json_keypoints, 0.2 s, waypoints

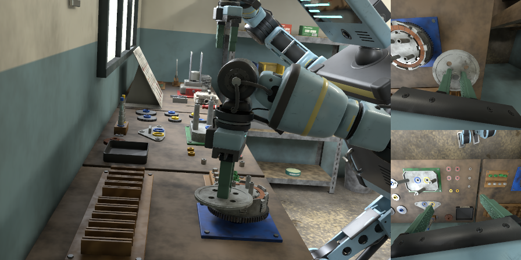R 458 -295 362, 0 0 -100, 0 100 0, 110. L 653 322 132, 2 -1 -100, 48 88 0, 21. Base. Camera 946 1064 434, -28 -93 -24, -96 27 8
{"right": {"points": [458.2, -295.3, 481.9, 458.2, -360.3, 361.9, 458.2, -230.3, 361.9]}, "left": {"points": [651.2, 323.1, 251.9, 663.0, 339.5, 131.9, 643.5, 303.6, 132.0]}, "base": [0.0, 0.0, 0.000]}

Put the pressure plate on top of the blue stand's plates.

{"right": {"points": [457.9, -295.2, 482.0, 457.9, -360.2, 362.0, 458.0, -230.2, 362.0]}, "left": {"points": [624.3, 285.2, 267.9, 630.5, 293.1, 147.9, 622.6, 274.7, 148.0]}}
